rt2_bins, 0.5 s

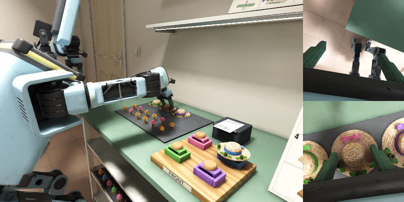R 747 -191 33, 42 -7 -90, -17 -99 0, 68. L 366 215 205, 0 0 -100, 0 -100 0, 110. Base. Camera -104 -849 407, 69 65 -31, 68 -73 0

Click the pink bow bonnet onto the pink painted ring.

0 128 128 127 128 128 126 189 128 128 128 128 128 128 0 128 128 128
